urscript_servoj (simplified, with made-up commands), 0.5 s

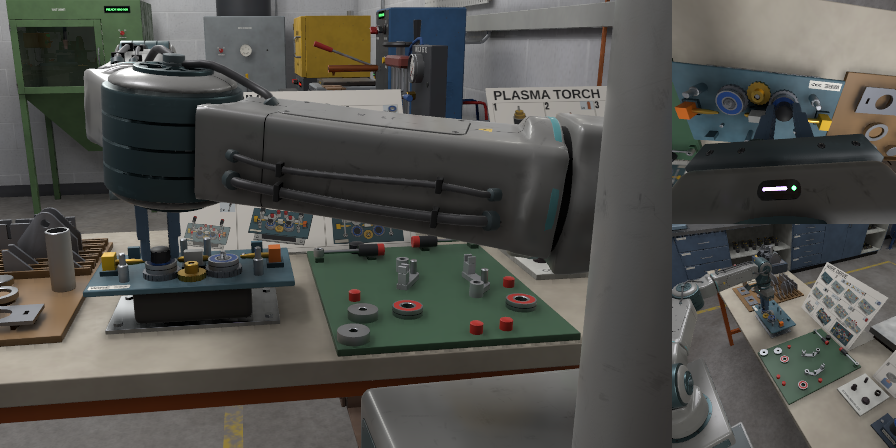R joints -74 85 -93 72 86 95 173, 550 402 98, 0 1 -100, -16 99 1, 24. Torso joints 542. Base. Camera -304 320 358, 95 -17 -27, -17 -98 -1
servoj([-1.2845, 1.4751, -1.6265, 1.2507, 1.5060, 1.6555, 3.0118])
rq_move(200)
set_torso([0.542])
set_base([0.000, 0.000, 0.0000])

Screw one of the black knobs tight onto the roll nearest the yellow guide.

servoj([-1.2845, 1.4742, -1.6301, 1.2481, 1.5031, 1.6542, 2.9923])
rq_move(165)
